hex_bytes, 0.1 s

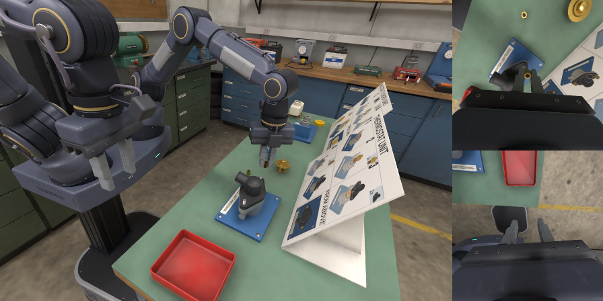R -176 250 295, 0 100 0, -36 0 -93, 40. L 135 357 506, 0 100 0, 100 0 7, 12. Camera 493, 3 54 84, 100 -6 0

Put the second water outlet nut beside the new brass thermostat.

8037FB800800800800A1E8B68958C780C7FDA13FFA
